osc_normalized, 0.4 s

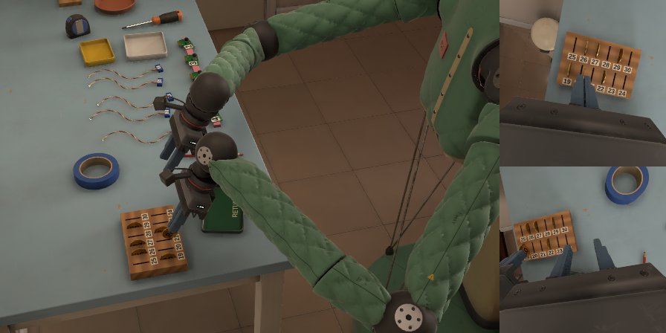R 831 142 135, 49 8 -87, 17 -99 0, 40. L 818 304 88, 46 13 -88, 18 -98 -5, 1. Camera 755 1420 1247, -7 -75 -66, -100 8 1

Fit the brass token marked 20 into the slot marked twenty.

[0.000, -0.001, 0.000, 0.000, 0.000, 0.000, 0.28, 0.011, 0.006, -0.028, 0.035, -0.020, 0.008, 1.00]
